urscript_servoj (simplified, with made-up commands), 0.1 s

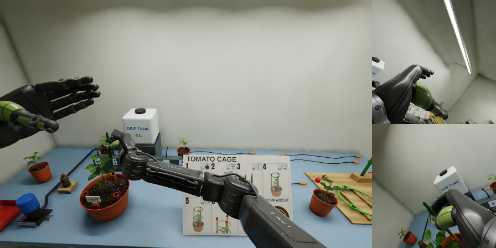R joints 69 9 -69 80 -4 -52 144, 678 102 1138, 57 79 -23, 82 -56 10, 8, tips 14 35 124, 21 58 125, 4 58 125, -10 40 66, -21 39 60. L joints 52 16 2 117 92 -67 66, 401 77 1380, -33 -94 7, -90 29 -34, 96, tips 15 12 123, 21 -106 124, 4 -106 125, -13 -107 122, -28 -104 102. Torso joints 450. Base. Head -18 25. Camera 112 -27 1451, 86 -28 -43, -31 -95 0
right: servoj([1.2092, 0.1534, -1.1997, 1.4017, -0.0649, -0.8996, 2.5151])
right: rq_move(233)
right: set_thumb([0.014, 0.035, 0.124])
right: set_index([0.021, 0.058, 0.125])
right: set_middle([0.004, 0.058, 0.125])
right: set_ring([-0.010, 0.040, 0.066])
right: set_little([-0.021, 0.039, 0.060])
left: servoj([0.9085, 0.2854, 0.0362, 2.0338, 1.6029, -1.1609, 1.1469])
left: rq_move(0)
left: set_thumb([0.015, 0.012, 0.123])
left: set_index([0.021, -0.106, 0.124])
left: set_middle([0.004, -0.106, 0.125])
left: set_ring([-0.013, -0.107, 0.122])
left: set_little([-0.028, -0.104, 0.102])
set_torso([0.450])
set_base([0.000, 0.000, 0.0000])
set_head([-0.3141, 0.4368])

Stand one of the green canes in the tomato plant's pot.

right: servoj([1.2098, 0.1528, -1.1994, 1.4015, -0.0641, -0.8999, 2.5147])
right: rq_move(255)
right: set_thumb([0.015, 0.039, 0.123])
right: set_index([0.021, 0.059, 0.126])
right: set_middle([0.004, 0.055, 0.123])
